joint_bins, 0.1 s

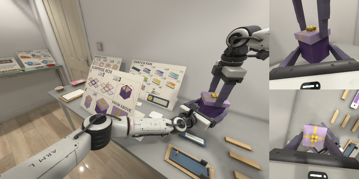R joints 127 36 -123 65 -67 93 -54, 568 -338 1002, 8 -10 -99, -97 24 -10, 86. L joints 75 -14 -97 59 -40 -21 -59, 576 -347 940, 55 -83 0, -83 -55 0, 111. Torso joints 250. Base. Camera 161 10 1247, 87 10 -47, 11 -99 0

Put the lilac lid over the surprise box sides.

127 128 128 127 128 127 127 163 128 128 128 128 128 128 128 209 128 128 128 128
